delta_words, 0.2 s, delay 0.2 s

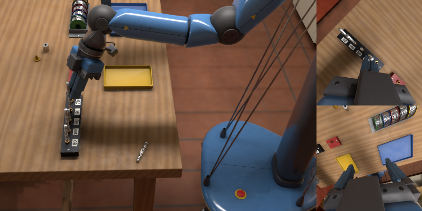R -109 733 1202, 0 100 0, 9 0 100, 94. L -180 840 875, -35 89 -28, -59 2 81, 6. Camera 925, 4 71 71, 100 -6 0

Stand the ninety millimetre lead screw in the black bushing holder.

R right 0 L left 2 down 7 away 2 tipaway 1 ccw 1 tipleft 1 close 6
